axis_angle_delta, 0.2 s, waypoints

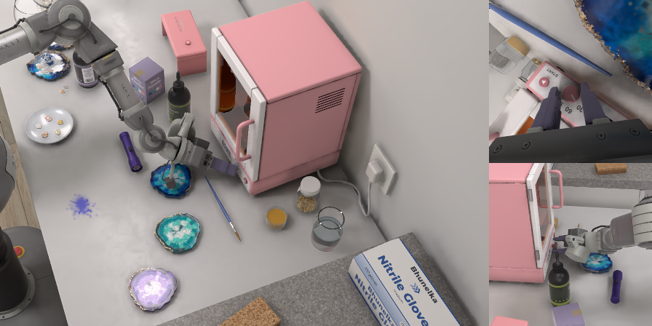R 668 -230 35, 79 -41 -45, -3 71 -71, 33. Camera 214 -1155 1455, 28 52 -80, 91 -41 5

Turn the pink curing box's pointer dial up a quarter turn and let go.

position: 0.1 0.0 -0.1
